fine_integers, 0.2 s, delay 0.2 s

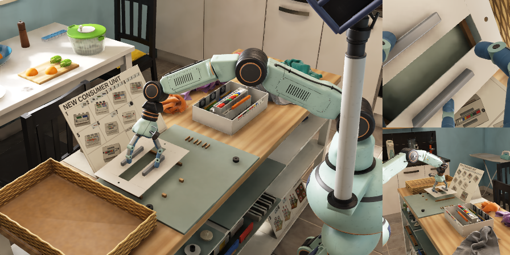R 598 391 93, 0 47 -88, 86 44 24, 108, tips 0 -71 147, 40 23 148, -58 38 147. Base. Camera -331 1342 1074, 49 -68 -54, -81 -59 0
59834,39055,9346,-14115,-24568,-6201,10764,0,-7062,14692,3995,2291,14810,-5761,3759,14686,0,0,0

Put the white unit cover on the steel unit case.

59569,32388,15242,-14126,-24585,-6156,9264,0,-5696,14842,3956,2256,14807,-4462,1954,14786,-2,-13,-1
